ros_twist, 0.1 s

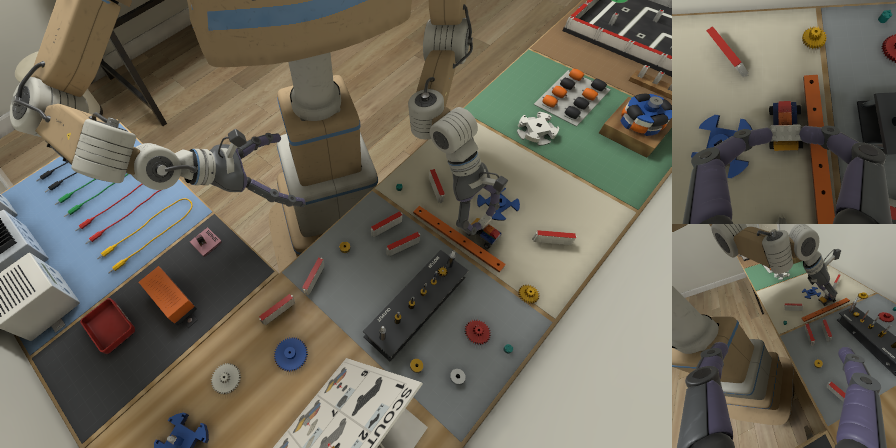R 304 -117 240, -15 82 -55, 98 8 -16, 126, tips 0 -74 146, 0 74 147. L 427 270 46, 45 26 -85, 50 -87 0, 27, tips 0 24 130, 0 -19 131. Base. Camera 830 -109 865, -52 7 -85, 26 96 -8

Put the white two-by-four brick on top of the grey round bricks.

right_twist: {linear: {x: 0.000, y: 0.000, z: 0.000}, angular: {x: 0.00, y: 0.00, z: 0.00}}
right_gripper: {position: 0.126}
right_thumb: {thumb_x: 0.000, thumb_y: 0.000, thumb_z: 0.000}
right_index: {index_x: 0.000, index_y: 0.000, index_z: 0.000}
left_twist: {linear: {x: -0.001, y: -0.009, z: 0.010}, angular: {x: 0.00, y: 0.00, z: 0.00}}
left_gripper: {position: 0.013}
left_thumb: {thumb_x: 0.000, thumb_y: 0.010, thumb_z: 0.010}
left_index: {index_x: 0.000, index_y: -0.029, index_z: 0.009}
cmd_vel: {linear: {x: 0.000, y: 0.000}, angular: {z: 0.00}}
